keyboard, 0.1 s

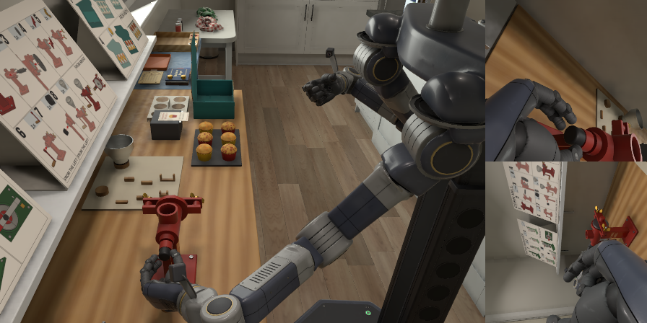R 221 396 1027, -10 -48 -87, -90 41 -12, 29, tips 15 16 124, 15 77 125, 7 43 74, -10 40 66, -21 39 60. L -146 615 585, -11 10 99, 89 -44 14, 25, tips 15 -27 124, 24 -66 125, 6 -67 125, -10 -43 57, -22 -42 51. Base. Camera 781, 1 54 84, 100 -2 0

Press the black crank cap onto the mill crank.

R> x1 L> d1 r1 s6 z8 index 1 2 0 ring 0 1 0 little -1 -1 -2
